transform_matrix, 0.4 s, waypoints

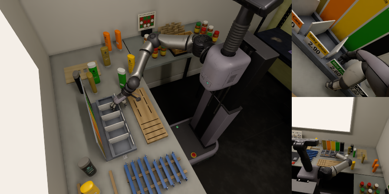R 578 -156 21, 6 3 -100, 100 2 6, 58, tips 13 4 105, 20 74 105, 5 74 105, -8 34 55. Base. Camera 677 472 955, -24 -55 -80, -92 39 1
matrix: -0.020 0.998 0.062 0.578 0.999 0.019 0.028 -0.156 0.027 0.062 -0.998 0.021; gripper: 0.058; thumb: 0.013 0.004 0.105; index: 0.020 0.074 0.105; middle: 0.005 0.074 0.105; ring: -0.008 0.034 0.055
base: 0.000 0.000 0.000

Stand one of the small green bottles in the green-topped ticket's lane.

matrix: -0.082 0.995 0.050 0.571 0.996 0.080 0.029 -0.172 0.025 0.052 -0.998 0.129; index: 0.019 0.074 0.105; middle: 0.005 0.075 0.105
